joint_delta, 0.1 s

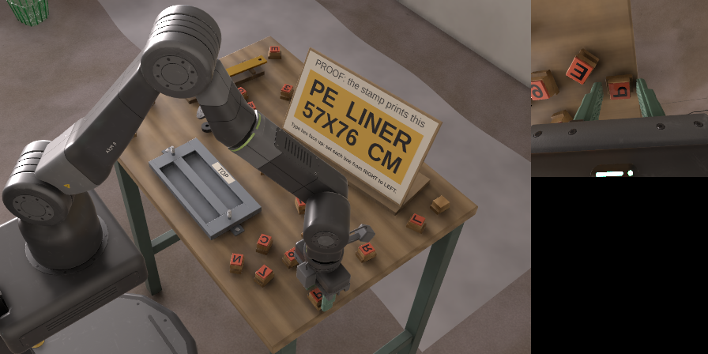R joints 43 48 85 0 47 -39, 394 -399 25, 0 0 -100, -8 -100 0, 44. Torso joints 429. Base. Camera -72 -870 1114, 39 53 -75, 81 -59 0

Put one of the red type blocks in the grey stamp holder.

R500500499500502495469 B500500500
